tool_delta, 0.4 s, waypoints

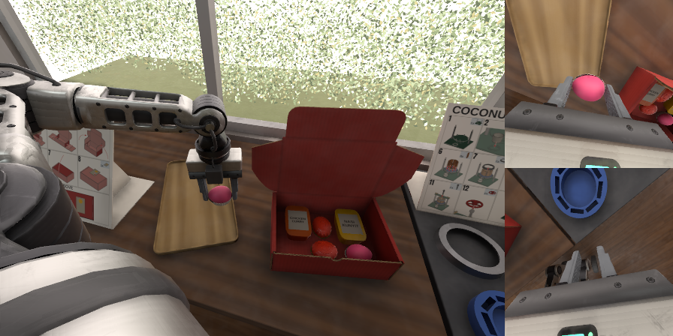R 397 367 7, 11 98 13, 75 0 -66, 31. L -77 398 371, 1 100 1, 100 -1 4, 59. Base. Head 42 40. Camera 514, 0 65 76, 100 0 0

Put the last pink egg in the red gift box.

R500500500 L419638497500500512496 B500500500
